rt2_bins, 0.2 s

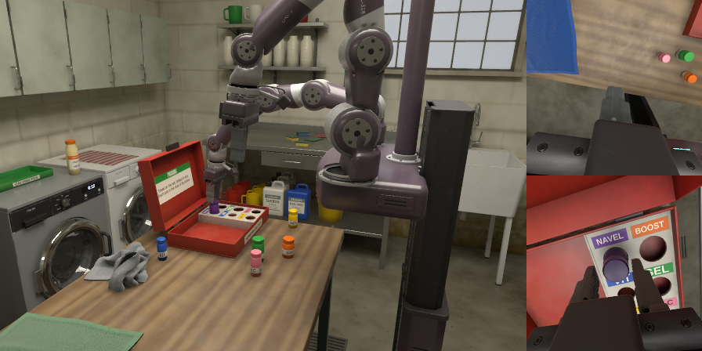R 613 -245 104, 11 -2 -99, -9 -100 0, 45. L 297 263 418, 10 1 -100, 0 -100 -1, 0. Base. Camera -22 1025 623, 31 -91 -29, -95 -32 1

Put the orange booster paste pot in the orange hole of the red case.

0 119 132 149 128 128 134 133 128 128 128 128 128 128 254 128 128 128
